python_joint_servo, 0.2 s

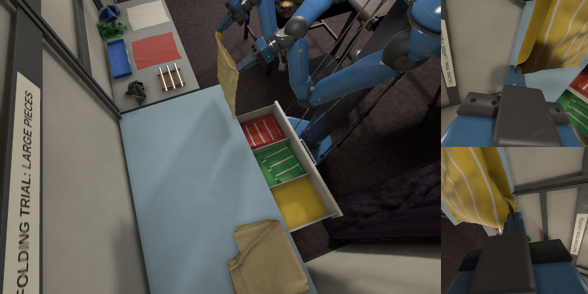R joints 9 20 142 19 -105 -89, 551 -217 1217, 83 19 -53, 54 -1 84, 3. L joints -39 23 136 -37 -106 -69, 518 22 1222, 85 5 -53, -51 -16 -84, 2. Torso joints 709. Base. Camera 691 596 1826, -5 -41 -91, -98 20 -4
right.servo_j([0.152, 0.348, 2.486, 0.334, -1.839, -1.558])
right.gripper.move(0.003)
left.servo_j([-0.689, 0.407, 2.382, -0.644, -1.852, -1.197])
left.gripper.move(0.002)
torso.move(0.709)
base.move(0.000, 0.000, 0.000)

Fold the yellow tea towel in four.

right.servo_j([0.152, 0.347, 2.487, 0.333, -1.839, -1.559])
right.gripper.move(0.000)
left.gripper.move(0.003)
